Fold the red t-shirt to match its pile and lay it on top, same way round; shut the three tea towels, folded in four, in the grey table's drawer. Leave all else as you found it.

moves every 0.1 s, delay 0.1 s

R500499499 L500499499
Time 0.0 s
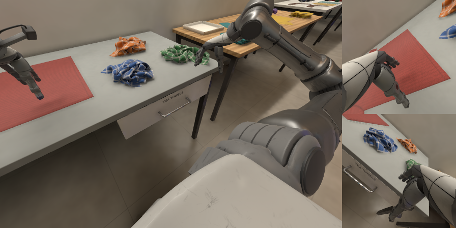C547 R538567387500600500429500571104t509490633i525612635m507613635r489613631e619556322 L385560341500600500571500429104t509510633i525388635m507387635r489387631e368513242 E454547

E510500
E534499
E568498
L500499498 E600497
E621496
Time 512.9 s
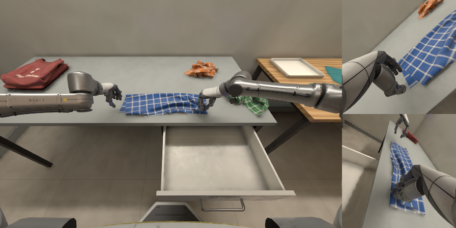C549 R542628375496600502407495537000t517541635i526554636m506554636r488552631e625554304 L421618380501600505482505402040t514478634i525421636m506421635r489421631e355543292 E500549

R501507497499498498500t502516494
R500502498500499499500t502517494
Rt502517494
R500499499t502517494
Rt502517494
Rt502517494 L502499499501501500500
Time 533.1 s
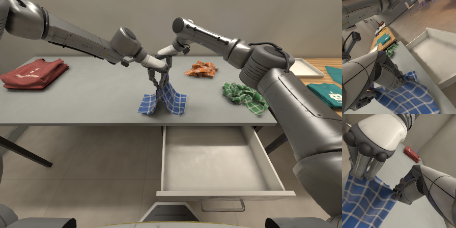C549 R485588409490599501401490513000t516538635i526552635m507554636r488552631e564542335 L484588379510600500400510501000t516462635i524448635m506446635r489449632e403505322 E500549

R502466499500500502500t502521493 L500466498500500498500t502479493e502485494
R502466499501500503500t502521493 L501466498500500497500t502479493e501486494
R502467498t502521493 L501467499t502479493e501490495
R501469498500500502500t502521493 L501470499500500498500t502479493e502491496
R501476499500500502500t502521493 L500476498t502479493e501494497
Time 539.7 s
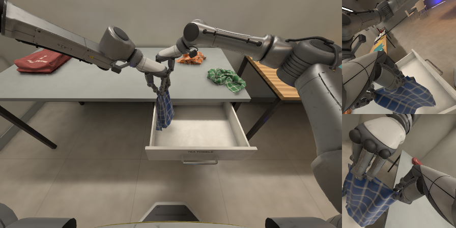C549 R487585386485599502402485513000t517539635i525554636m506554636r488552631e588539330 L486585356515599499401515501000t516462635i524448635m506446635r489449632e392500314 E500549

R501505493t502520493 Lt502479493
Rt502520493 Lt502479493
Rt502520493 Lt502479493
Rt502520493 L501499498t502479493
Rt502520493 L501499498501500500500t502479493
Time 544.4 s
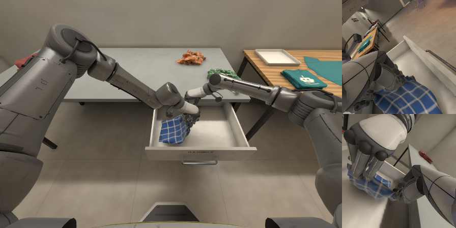C549 R525638384483599502402483510000t517539635i525554636m506554636r488552631e608570315 L524638354505600499400505501000t516462635i524448635m506446635r489449632e432536336 E500549

R520517499500500501500t502520493e502511495 L519517499501500501500t502479493
R519517499t502520493 L520518498500500501500t502479493
R519517499t502520493 L520517499500500501500t502479493
R519517499t502520493 L519517499501500501500t502479493
R520517499501500500500t502520493 L519517499501500501500t502479493
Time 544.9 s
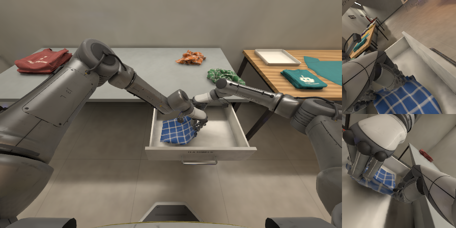C549 R535648384482598501402482510000t517539635i525554636m506554636r488552631e610576311 L535647354502600499400502501000t516462635i524448635m506446635r489449632e445544336 E500549

R520517499t502520493 L520517499501500502500t502479493
R520517499500500500500t502520493 L520517499501500502500t502479493
R519517499t502520493 L520517499501500502500t502479493
R519517499500500500500t502520493 L519517499500500502500t502479493
R519517499t502520493 L519517499500500502500t502479493
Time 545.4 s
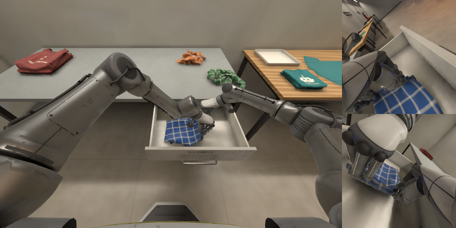C549 R546657384481598502402481510000t517539635i525554636m506554636r488552631e611582308 L546657354499600500400499502000t516462635i524448635m506446635r489449632e460552333 E500549

R519517499500500501500t502520493e493509500 L520517499t502479493
R519517499t502520493 L520517499501499502500t502479493
R517514499t502520493 L517514499t502479492m500506497
R513511499t502520493 L512510498501500501500t502479492e516518491
R506505499t502520493 L506505499t502479493e507513494
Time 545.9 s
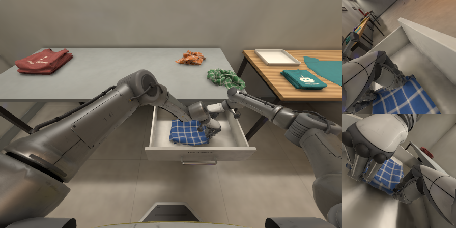C549 R556667384480598502403480510000t517539635i525554636m506554636r488552631e608586307 L556667354495600499400495501000t516462635i524448635m506446635r489449632e472561328 E500549

R501501499t502520493 Lt502479493e503507497
Rt502520493 Lt502479493
Rt502520493 Lt502479493
Rt502520493 Lt502479493
Rt502520493 Lt502479493
Rt502520493 Lt502479493
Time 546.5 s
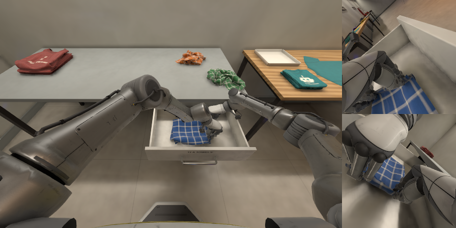C549 R557668384480598502403480510000t517539635i525554636m506554636r488552631e608586307 L557668354495600500400495501000t516462635i524448635m506446635r489449632e472562328 E500549

R498498500t502520493 L498499499t502479493
Rt502520493 Lt502479492
Rt502520493 L498498499t502479492
Rt502520493 Lt502479493
Rt502520493 L499499499t502479493
Rt502520493 Lt502479493
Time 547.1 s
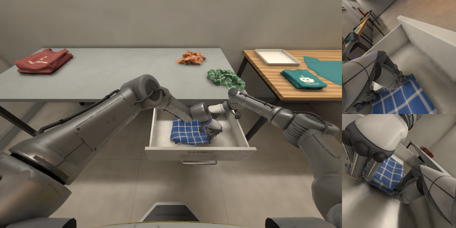C549 R557668384480598502403480510000t517539635i525554636m506554636r488552631e608586307 L557668354495600500400495501000t516462635i524448635m506446635r489449632e472562328 E500549

R500500500500500498500t502516494i498492496m501497497r500503501 L500500499t502483494i499505498m500503498r500496500
R502501500500500496500t500502497i500508501m501509499r500513501 L502502499t500497497i501491501m500491500r500487501
R503502499500500496500t498488499i500519501m500517500r500524500 L504503498t498511499i501478501m500483500r500478500e504511495
R504503499t497482500i500524501m500520500r501518500 L504503498t497516500i500477500m500481500r500476501e505514496
R504502498500500499500i499517499m500516500r501510499 L504502500t497516501i500482499m500483500r500486499e505512495
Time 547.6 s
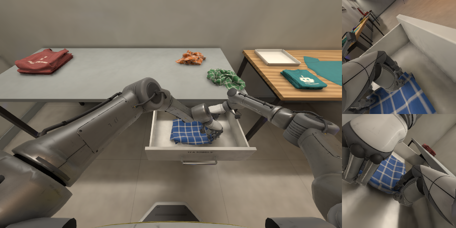C549 R558669385484599501402484510017t516534633i526567637m506567636r488570632e608586308 L558669354495600500400495501017t516466634i525433636m506434635r489431632e473564327 E500549

R504500498r500507499 L504500500t499507500i500492499m500491500r500494499e504509495
R504499499m500503500 L504499499i500498500e505509496
R504499499 L504499499e505509496
R504498499 L504499498e505508496
R504498499 L504498499e506508496
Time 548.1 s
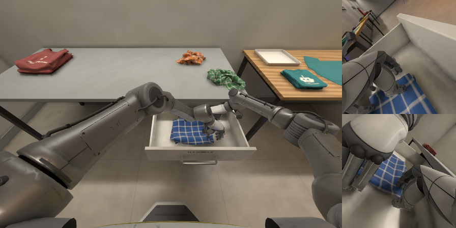C549 R561670384485599501402485510040t514522634i525579635m507579635r489579631e608586308 L561670354495600500400495501039t514477634i525421636m506422635r489421631e475567326 E500549

R504499499 L504498499e505509495
R504499499 L504498499e504509495
R504498499 L504499499e505509495
R504498499 L504499499e505510495
R503498499 Le504508496
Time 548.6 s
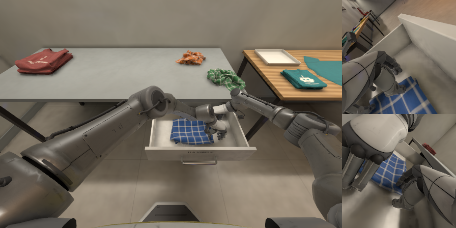C549 R564670385485599501402485510040t514522634i525579635m507579635r489580631e609586307 L564670354495600500400495501039t514477634i525421636m506422635r489421631e477570324 E500549

L500498499
hold
L499499498
hold
R499495498 L499496499
R499491498 L499490499
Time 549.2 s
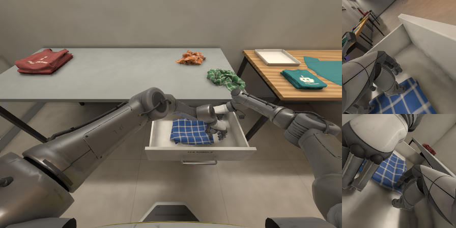C549 R564670384485599501402485510040t514522634i525579635m507579635r489580631e609586307 L564670354495600500400495501039t514477634i525421636m506422635r489421631e477570323 E500549

R500484499500500499500 L499484499500500499500e495493504
R500478499 L499478499500500498500e491492507
R500474499500500499500 L499475499e492491507
R500474499500500499500 L499474499500500498500e492490507
R500474499500500499500 L499475498e493490506
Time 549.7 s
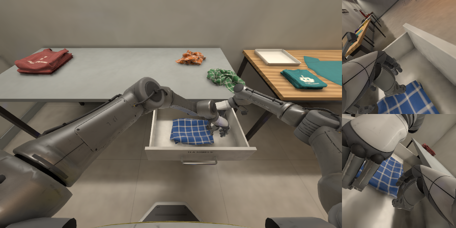C549 R565659385487599502401487510040t514522634i525579635m507579635r489580631e614579306 L564659354498600500400498501039t514477634i525421636m506422635r489421631e472563328 E500549

R500475499 L499475499500500498500
R500478499500500499500 L499478499
R500483498 L500483499499500499500
R499489498 L500489499
L499495499
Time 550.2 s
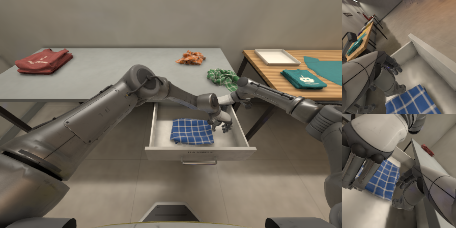C549 R565650384488599502401488510040t514522634i525579635m507579635r489580631e618574305 L565649354500600500400500501039t514477634i525421636m506422635r489421631e470556330 E500549

hold
hold
R499497499 L499497499
R500489499500501500500 L499490499500499499500
R500479498500502500500e505488500 L498481500500498499500
R500468497500504500500e510480497 L497469500501496499500
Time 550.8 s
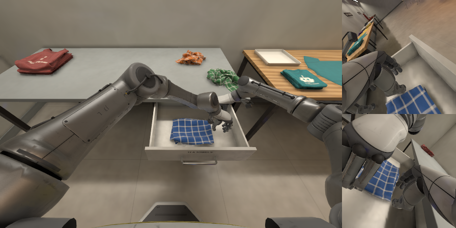C549 R565646384488599501401488511040t514522634i525579635m507579635r489580631e620571304 L565647354500600500400500500039t514477634i525421636m506422635r489421631e468552331 E500549

R500460496500505500500 L495461501501495498500
R500457495500506500500 L494460501500495498500
R501460495500506500500 L493463502499494498500
R502466495500505500500 L492468502500494498500
R502471496500506501500 L491472502500494498500
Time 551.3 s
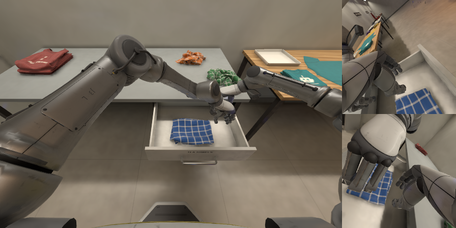C549 R566627383488599503403488521040t514522634i525579635m507579635r489580631e628559299 L562628355504600501401504490039t514477634i525421636m506422635r489421631e463533333 E500549

R501477495500508502500e509486491 L490477502500494498500
R501482494501509502500e510486489 L488481503501493497500
R502484493502510503500 L485483503501492497500
R502484493503511503500 L482484503501492497500
R503485493503511503500 L480485503501492497500
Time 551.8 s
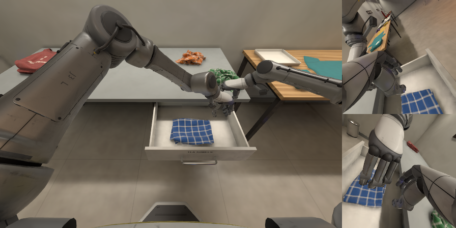C549 R567616380486599507408484536040t514522634i525579635m507579635r489580631e634551291 L557617357508600503403509477039t514477634i525421636m506422635r489421631e456521332 E500549

R503486492502511503500 L477485504502492497500
R503487492502511503500 L475486504502492498500
R503488492503510503500 L472487504501492498500
R503488491503510503500 L470487504501491497500
R503489491502511503500 L467487505501491497500
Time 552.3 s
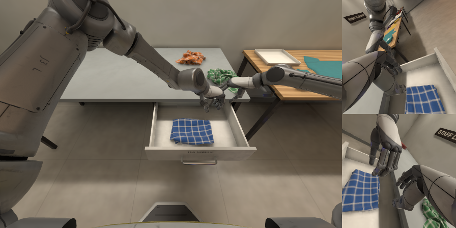C549 R569609377483597515418477552040t514522634i525579635m507579635r489580631e639544282 L544610360513599507408515463039t514477634i525421636m506422635r489421631e444511331 E500549

R503489491502511503500 L464489505501492498500
R503490491502511503500 L462490504501492498500
R503491490503511503500 L460490505502492497500e470490495
R503492489503511503500 L458491506502492497500
R503493489503510503500 L456492506501492498500
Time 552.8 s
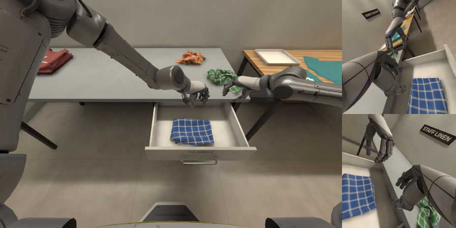C549 R572605374481596521430472566040t514522634i525579635m507579635r489580631e643540274 L527605363517598512415520451039t514477634i525421636m506422635r489421631e431505329 E500549

R503494489502510503500 L454493506501492498500
R503495489502511503500 L452494507501492497500
R504496489503511503500 L450496507501492497500
R504497489503511503500 L447497507501492498500
R505498489503511503500 L448497506501492498500
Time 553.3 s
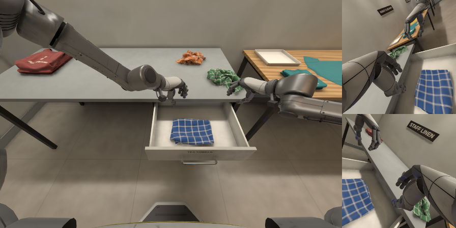C549 R574601368481594530447465577040t514522634i525579635m507579635r489580631e647548262 L500601368520596517426526438039t514477634i525421636m506421635r489421631e404505323 E500549

R504499491502509503500 L456498505501493498500
R504500493501507502500 L467500504501495498500
L483500502
hold
hold
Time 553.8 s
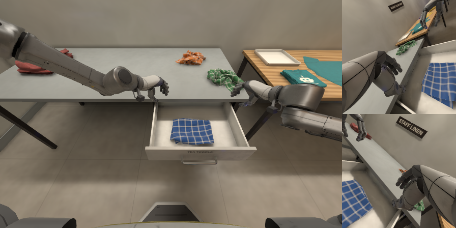C549 R576601365482592534458461582040t514522634i525579635m507579635r489580631e649553257 L483601371521595521433530432039t514477634i525421636m506422635r489421631e391508318 E500549

L500499499
hold
B504497500
B512493500
B521488500
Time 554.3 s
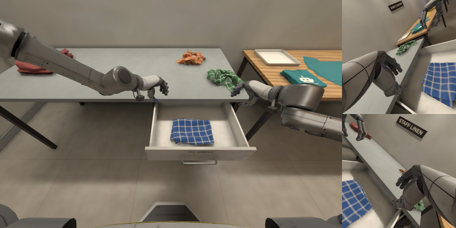C548 R576601366482592535458461582040t514522634i525579635m507579635r489580631e649553259 L483600371521595521433530433039t514477634i525421636m506422635r489421631e392508320 E500549

B528483499
B536478499
B542474499
B548471499
B552469499
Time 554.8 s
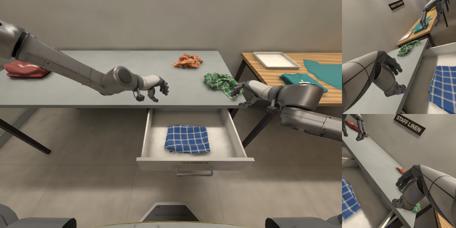C549 R576601366482592534458461582040t514522634i525579635m507579635r489580631e648553258 L483601371521595521432530432039t514477634i525421636m506421635r489421631e391508318 E500549

B555467499
B556466499
B557466499
B556467498
B554468498
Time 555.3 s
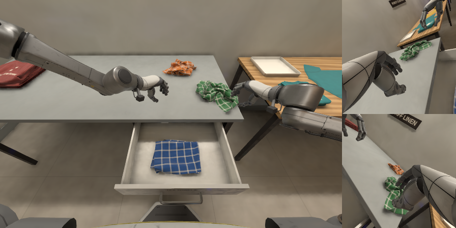C549 R576601365482592534458461582040t514522634i525579635m507579635r489580631e650553260 L483601371521596521432530432039t514477634i525421636m506421635r489421631e392508321 E500549

B550470499
B545473499
B538477499
B531481499
B523486500
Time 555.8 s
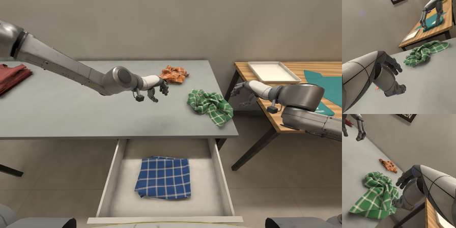C549 R576601365482592534458461582040t514522634i525579635m507579635r489580631e649552258 L483601370521596521432529432039t514477634i525421636m506421635r489421631e391507318 E500549

B515491500
B507496500
hold
hold
hold
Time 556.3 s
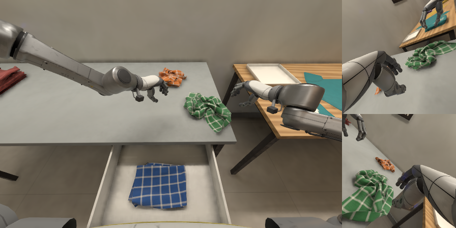C549 R576601365482592534458461582040t514522634i525579635m507579635r489580631e648553257 L483601371521596521432530432039t514477634i525421636m506421635r489421631e390507317 E500549

R500500500
hold
hold
hold
R494501493499499499500t500502500i500499500m500498500r500499500
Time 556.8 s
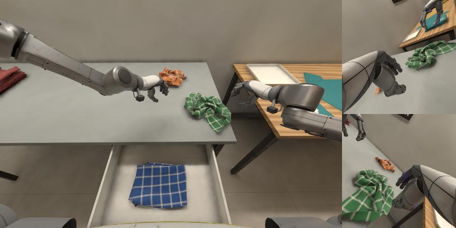C549 R576601365482592534458461582040t514522634i525579635m507579635r489580631e648553257 L483601371521596521432529432039t514477634i525421636m506421635r489421631e390508318 E500549

R490504488497497498500t501504500i500496500m500496500r500496500
R485507483494496496500t500505500i500498500m500499500
R481509479492495495500t500500501m500499500r500500501
R480512478492494494500t499500500i500499500m500499500r500499500
R481514479492494495500t500507498i500495499m500496499r500499500
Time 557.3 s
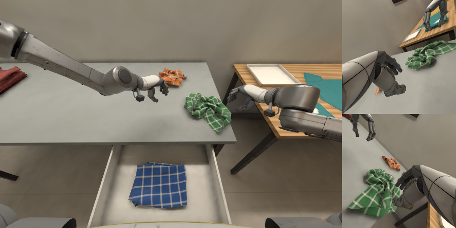C549 R570605357486596525451472582035t514526634i525577635m507576635r489577631e648550260 L483601371521596521432530432039t514477634i525421636m506421635r489421631e391508318 E500549

R482516480492494495500t500501500i500498500m500499500
R482518482492494495500
R483519484492494494500
R484520484492494494500i500501500
R486522485493495495500
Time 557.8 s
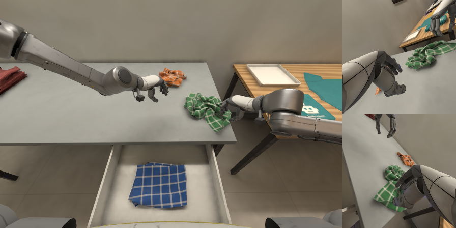C549 R561615348494599509440489579032t515526634i525574635m507575635r489576631e646553267 L483601371521596521432530432039t514477634i525421636m506421635r489421631e391508318 E500549

R487525487494496496500
R491527492496497497500
R496527496498498498500
R499523499499499499500
R499517499
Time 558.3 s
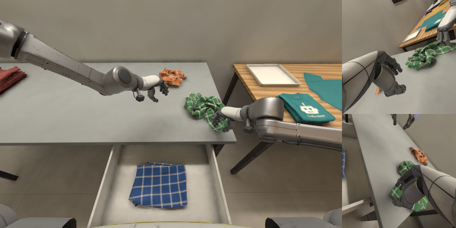C549 R557628343499600501435498576032t515526634i525575635m507575635r489576631e644561271 L483601371521596521432530432039t514477634i525421636m506421635r489421631e391508318 E500549

R499509499
hold
hold
hold
R500500499
R500501499
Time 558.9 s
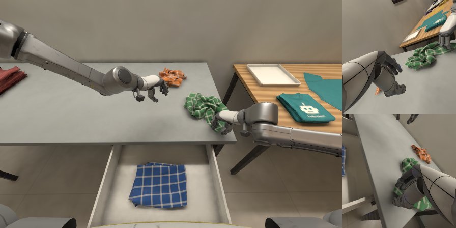C549 R557633343499600501435499576032t515526634i525575635m507575635r489576631e643565271 L483601371521596521432530432039t514477634i525421636m506421635r489421631e391508318 E500549

R499501499
hold
R499500499
R500500499
hold
R500501499
hold
hold
R499500499
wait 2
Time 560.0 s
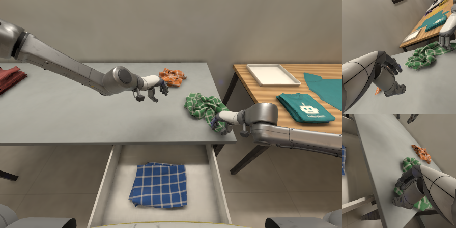C549 R557634343499600501435499576032t515527634i525575635m507575635r489576631e643565272 L483601371521596521432530432039t514477634i525421636m506421635r489421631e391508318 E500549

Rt501504500i500497500m500497500r500497500
R500500498500501500500t501505500i500496500m500495500r500495500
R501500497t501506500i500496500m500495500
Rt501505500i500496500m500495500r500495500
R500500498t501505500i500496500m500495500r500495500
R500500498t501505500i500496500m500495500r500495500
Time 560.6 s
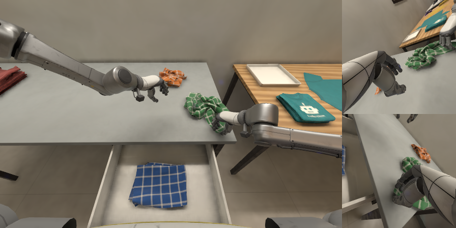C549 R557634343499600501436499577022t515531635i525570635m507569635r489570631e643565271 L483601371521596521432530432039t514477634i525421636m506421635r489421631e391508318 E500549

R501500497t501505500i500496500m500495500r500495500
Rt501506500i500496500m500495500r500495500
R500500497t501506500i500496500m500495500r500495500
R500500497t501506500i500496500m500495500r500495500
R501500498t501506500i500495500m500494500r500495500
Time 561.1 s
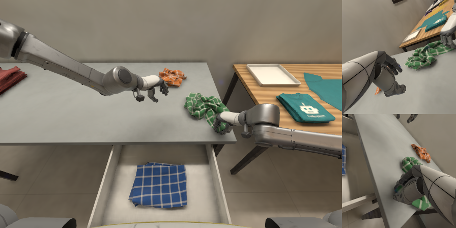C549 R558634342499600501436499577006t517539635i525563635m507560636r489561631e643564270 L483601371521596521432530432039t514477634i525421636m506421635r489421631e391508318 E500549

R501500498t501506500i500495500m500494500r500495500
Rt501506500i500495500m500494500r500495500
R500501498t501507499i500495500m500495499r500495500
Rt501504499i500494499m500498499r500496500
R500501498t501506499m500497499
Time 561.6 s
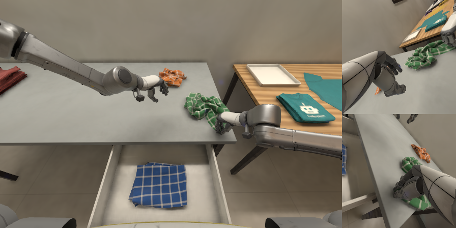C549 R558633341499600501436499577000t517543636i525557636m507555637r489554631e644564270 L483601371521596521432530432039t514477634i525421636m506421635r489421631e391508318 E500549

Rt502512497i499496498m499495498
Rt502517494i498494497m499494497
Rt503521492i497491496m499492496
Rt502519493
Rt502519494
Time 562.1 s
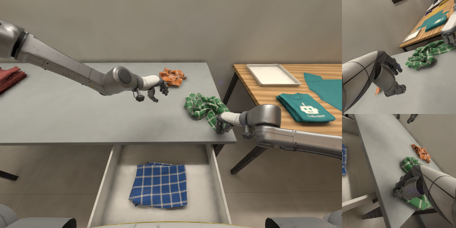C549 R558634341499600501436499577000t518545635i525556636m506555636r489551631e644564269 L483601371521596521432530432039t514477634i525421636m506421635r489421631e391508318 E500549

Rt502519494
R500498499t502519494
R499494500t502518493
R497488501t502518493
R496481502t502518493
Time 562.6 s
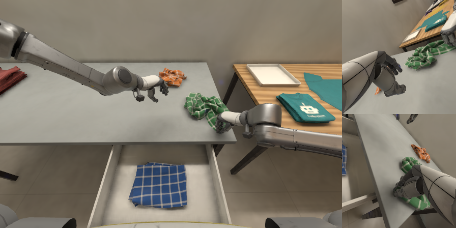C549 R558631342499600501436499577000t518545635i525557636m506555636r489551631e644562270 L483601371521596521432530432039t514477634i525421636m506421635r489421631e391508318 E500549

R496478502t502518493
R496477502t502518494
R497480501500499500500t502518494
R497484501t502518494
R497490500t502518493
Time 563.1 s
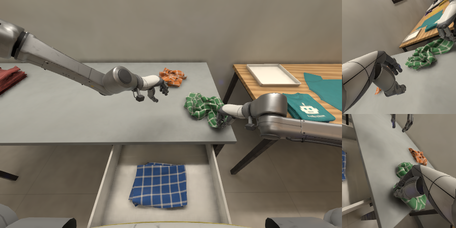C549 R556621343499600501435499576000t518545636i525556636m506555636r489551631e644556272 L483601371521596521432530432039t514477634i525421636m506421635r489421631e391508318 E500549

R498495500t502518493
Rt502518493
R500499499t502518494
Rt502518494
Rt502519494
R499498499t502518494
R497491503501500501500t502518493 L495498498501500499500
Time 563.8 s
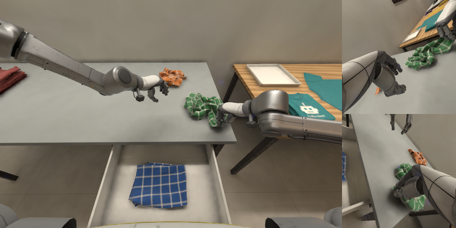C549 R556620343499600501435499576000t518545636i525557636m506555636r489551631e644556272 L483601371521596521432530432039t514477634i525421636m506421635r489421631e391508318 E500549

R495482507503500502500t502518493 L490497496
R492472511504501503500t502518493 L485495494502501498500
R490464514505501503500t502518494 L482493493503501497500
R489461515505501504500t502518494 L480493493504501496500
R489460515505500504500t502519494 L481493494504501496500
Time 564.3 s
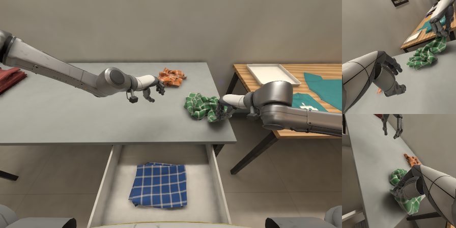C549 R553607349495600507436491576000t518545636i525556636m506555636r489551631e643551275 L477598369524594524433534434039t514477634i525421636m506421635r489421631e379512312 E500549

R489460515505500504500t502518493 L482493494503501496500
R489460515506500505500t502518493 L483493494503501496500
R489461513506501505500t502518493 L484493493503501497500
R489460512506501504500t502518494 L485493493503500497500e481512484
R488460512505500504500t502519494 L487492494503501496500e483513485
